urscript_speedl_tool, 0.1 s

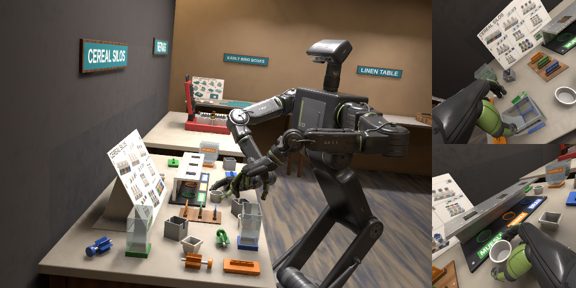R 65 571 1566, -72 57 -39, -48 -1 88, 67, tips 15 5 124, 24 87 125, 6 88 125, -10 40 66, -21 39 60. L 154 425 1187, -1 100 1, 100 1 -4, 68, tips 15 -5 124, 24 -88 125, 6 -88 125, -10 -40 66, -22 -39 59. Base. Camera 605, 2 22 97, 99 -10 0

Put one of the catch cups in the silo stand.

speedl(in_tool([-0.003, 0.004, -0.003, 0.01, 0.22, 0.01]), a=5) # right
rq_move(75) # right
set_thumb([0.000, 0.000, 0.000]) # right
set_index([0.000, 0.000, 0.000]) # right
set_middle([0.000, 0.000, 0.000]) # right
set_ring([0.000, 0.000, 0.000]) # right
set_little([0.000, 0.000, 0.000]) # right
speedl(in_tool([0.000, 0.000, 0.000, 0.00, 0.00, 0.00]), a=5) # left
rq_move(74) # left
set_thumb([0.000, 0.000, 0.000]) # left
set_index([0.000, 0.000, 0.000]) # left
set_middle([0.000, 0.000, 0.000]) # left
set_ring([0.000, 0.000, 0.000]) # left
set_little([0.000, 0.000, 0.000]) # left
set_base([0.000, 0.000, 0.00])
